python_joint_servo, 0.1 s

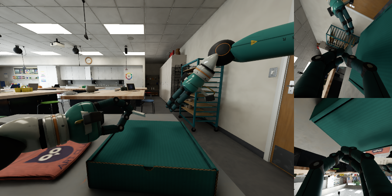R joints 89 70 -69 102 -85 46 84, 575 -121 151, 34 54 -77, -84 54 0, 0, tips 0 -6 145, 12 3 146, -12 3 146. L joints 18 -6 3 125 -123 56 150, 492 41 159, 69 -72 3, -23 -25 -94, 0, tips 0 5 144, 12 -4 146, -12 -5 145. Torso joints 441. Base. Head -3 8. Camera 197 -5 241, 99 -5 -14, -5 -100 0
right.servo_j([1.560, 1.221, -1.206, 1.788, -1.479, 0.810, 1.458])
right.gripper.move(0.000)
right.move_thumb(0.000, -0.006, 0.145)
right.move_index(0.012, 0.003, 0.146)
right.move_middle(-0.012, 0.003, 0.146)
left.servo_j([0.320, -0.109, 0.058, 2.175, -2.142, 0.976, 2.621])
left.gripper.move(0.000)
left.move_thumb(0.000, 0.005, 0.144)
left.move_index(0.012, -0.004, 0.146)
left.move_middle(-0.012, -0.005, 0.145)
torso.move(0.441)
base.move(0.000, 0.000, 0.000)
head.move(-0.051, 0.140)

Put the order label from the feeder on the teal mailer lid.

right.servo_j([1.560, 1.221, -1.206, 1.788, -1.479, 0.810, 1.459])
right.move_thumb(0.000, -0.005, 0.145)
right.move_index(0.012, 0.002, 0.145)
right.move_middle(-0.012, 0.002, 0.145)
left.servo_j([0.287, -0.123, -0.043, 2.185, -2.209, 0.928, 2.646])
left.move_thumb(0.000, -0.004, 0.139)
left.move_index(0.012, 0.003, 0.143)
left.move_middle(-0.012, 0.002, 0.142)
